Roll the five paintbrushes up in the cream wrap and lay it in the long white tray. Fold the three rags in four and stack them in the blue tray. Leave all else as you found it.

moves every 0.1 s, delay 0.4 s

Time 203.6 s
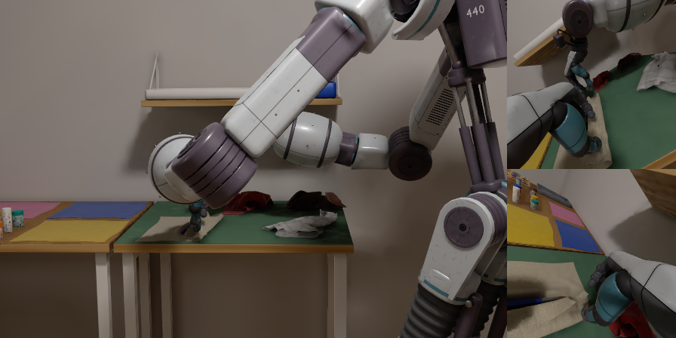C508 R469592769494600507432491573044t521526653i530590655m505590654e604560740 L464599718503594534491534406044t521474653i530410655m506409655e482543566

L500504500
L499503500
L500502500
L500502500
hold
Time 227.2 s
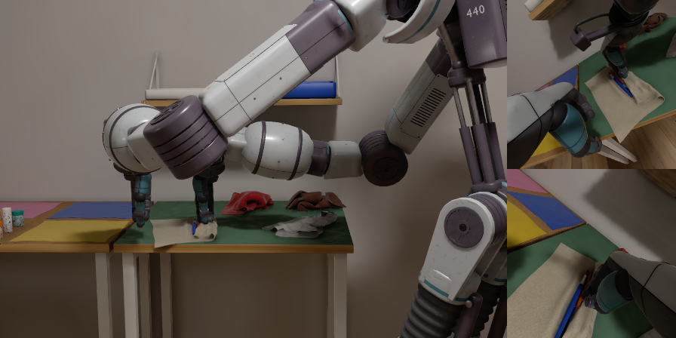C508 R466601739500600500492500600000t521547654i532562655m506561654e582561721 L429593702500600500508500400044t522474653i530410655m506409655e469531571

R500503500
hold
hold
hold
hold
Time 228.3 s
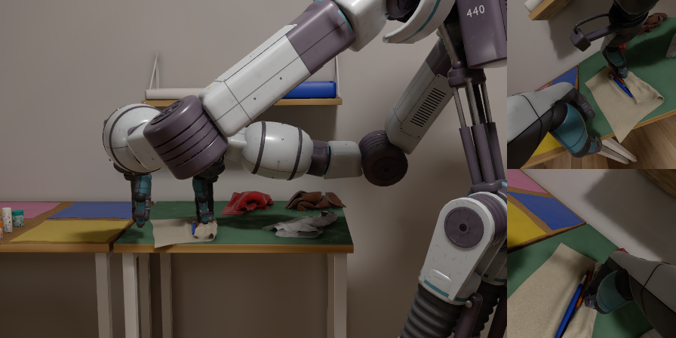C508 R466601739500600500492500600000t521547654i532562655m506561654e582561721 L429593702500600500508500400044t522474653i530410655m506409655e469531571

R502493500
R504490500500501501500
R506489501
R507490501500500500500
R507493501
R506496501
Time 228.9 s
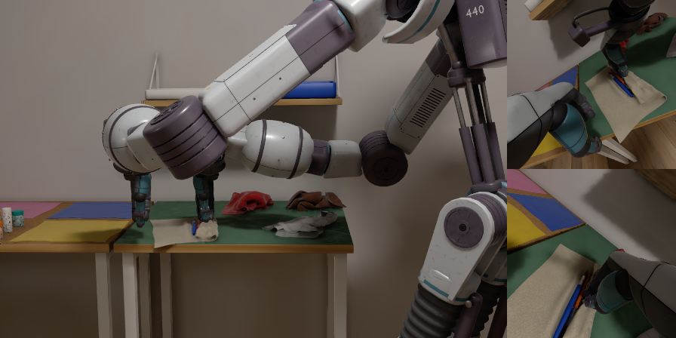C508 R466599739500600500492500600000t521547654i532562655m506561654e583561722 L429593702500600500508500400044t522474653i530410655m506409655e469531571

hold
R501499500
hold
hold
hold
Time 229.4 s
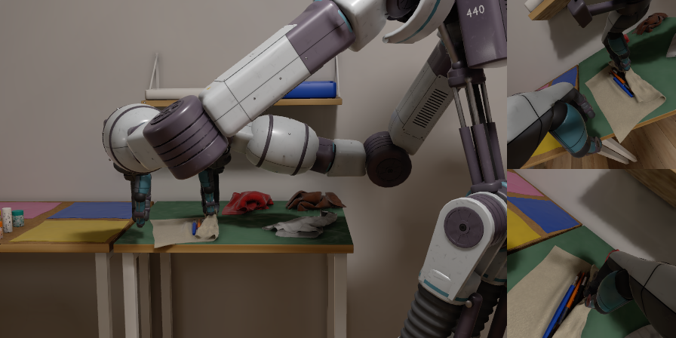C508 R470595740500600500492500600000t521547654i532562655m506561654e585561723 L429593702500600500508500400044t522474653i530410655m506409655e469531571

hold
R503501501
R508501501
R513500501
R515500502
R516502502
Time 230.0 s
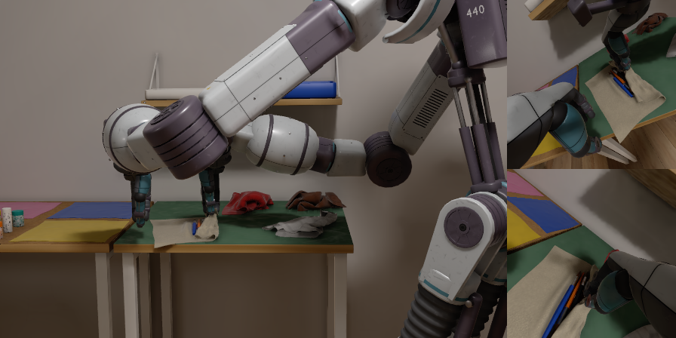C508 R470595740500600500492500600000t521547654i532562655m506561654e585561723 L429593702500600500508500400044t522474653i530410655m506409655e469531571

R517504502501500499500e515504507
R516506502
R514509502
R511509502
R508506501
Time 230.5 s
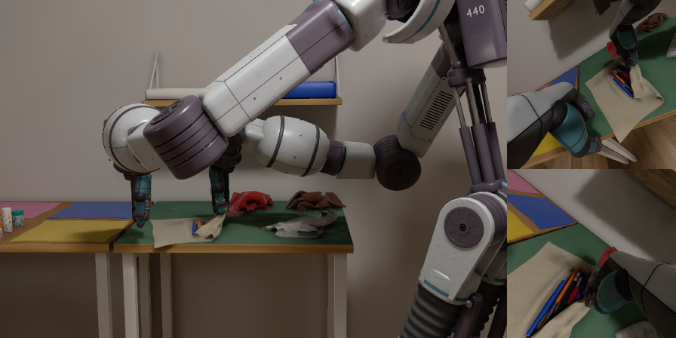C508 R477595741500600500492500600000t521547654i532562655m506561654e592564724 L429593702500600500508500400044t522474653i530410655m506409655e469531571

R504503501
hold
R500501500
hold
R501501499
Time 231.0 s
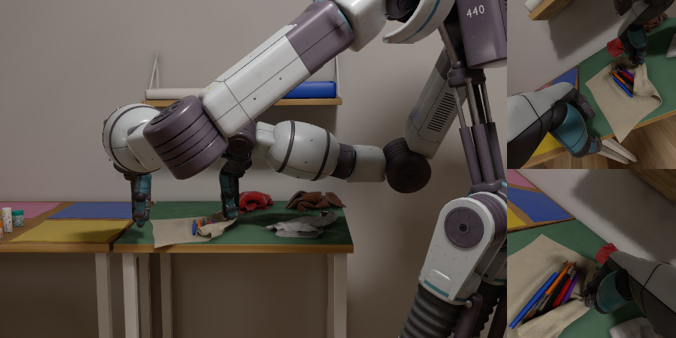C508 R484599741500600501492499600000t521547654i532562655m506561654e598566726 L429593702500600500508500400044t522474653i530410655m506409655e469531571

R503503499499500500500
R506505500
R507506500
R506507500
R505507500
R504507500
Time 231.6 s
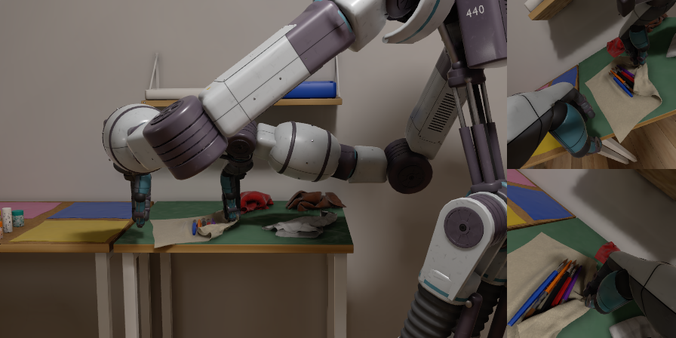C508 R484600741500600500492500600000t521547654i532562655m506561654e599566725 L429593702500600500508500400044t522474653i530410655m506409655e469531571

R502505500
hold
hold
hold
Rt503521493i497487495m500495497
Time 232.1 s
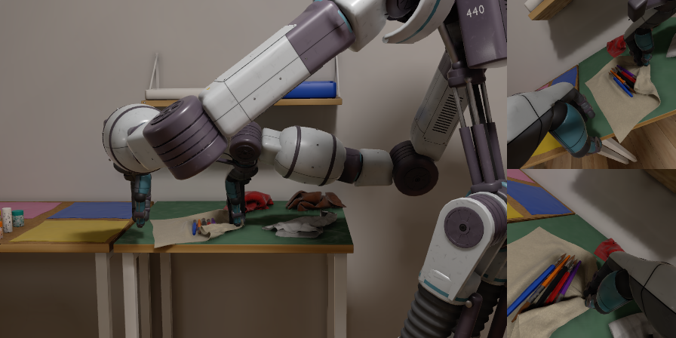C508 R487603741500600500492500600000t521547654i532562655m506561654e603568725 L429593702500600500508500400044t522474653i530410655m506409655e469531571

Rt502511496i498497498m500503499
Rt501494498i499512501m500512500
Rt501483499i499522500m500526502
Rt502482500i499524499m500522501
Ri499521498
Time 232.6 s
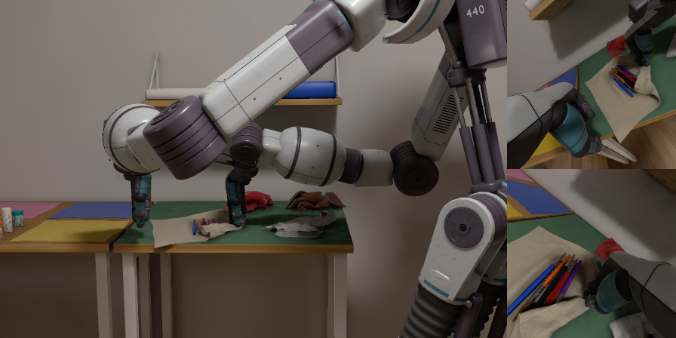C508 R487603741500600500492500600000t520547654i531562655m506561654e603568725 L429593702500600500508500400044t522474653i530410655m506409655e469531571

Rt500495500i500509499
Ri500501500
hold
Ri500498501
hold
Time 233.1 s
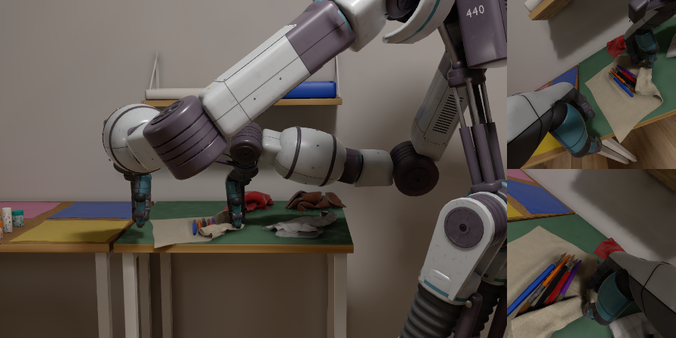C508 R487604741500600500492500600037t521529653i529587654m506586655e603568725 L429594702500600500508500400044t522474653i530410655m506409655e469531571

hold
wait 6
R501494500t500498500i500502500m500503500
R501487500500499501500t500497500i500504500m500504500
R499481503501498501500
R497479508502498500500e496493512
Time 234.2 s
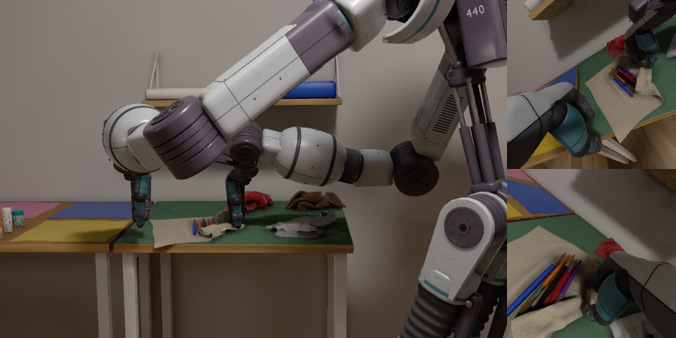C508 R487604741500600500492500600037t521529653i530587655m506586654e603568725 L429593702500600500508500400044t522474653i530410655m506409655e469531571

R493480518503497500500e494490517
R490484526503497500500e494489518
R489491528503497500500
R488496528503497501500
R489501527502498501500
